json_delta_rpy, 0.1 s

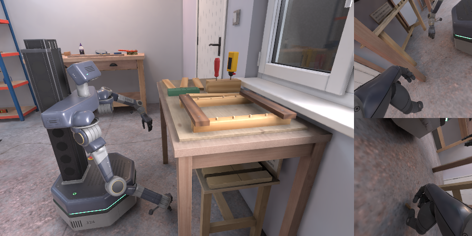R 475 -149 12, 41 12 -90, -27 96 0, 8, tips 18 31 106, 18 64 108, 7 43 74, -10 40 66, -21 39 59. L 348 480 316, 0 0 -100, -64 77 0, 61, tips 15 -9 125, 23 -84 126, 6 -84 125, -10 -40 66, -22 -39 59. Base. Camera 405 -1094 1065, 13 91 -39, 99 -15 -2

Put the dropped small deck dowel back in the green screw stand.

{"right": {"grip": 0.09}}
